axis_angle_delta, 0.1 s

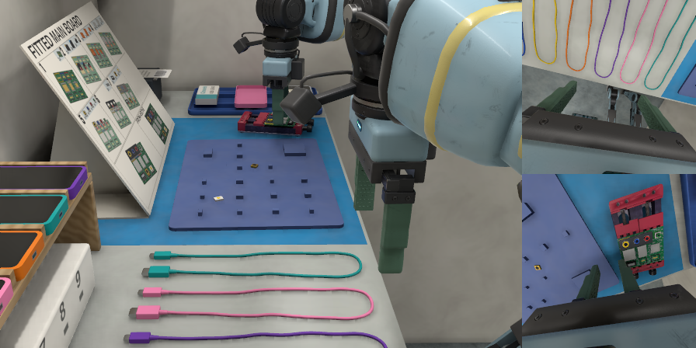R 457 -384 55, -1 0 -100, -26 -96 0, 34. L 404 226 142, 0 0 -100, 0 -100 0, 110. Base. Camera 537 722 426, -3 -91 -41, -100 4 0

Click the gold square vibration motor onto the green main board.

right position: 2.5 5.7 0.1; rotation: -0.06 -0.06 -1.00 3.4
left position: 0.0 0.0 0.0
base: 0.0 0.0 0.0
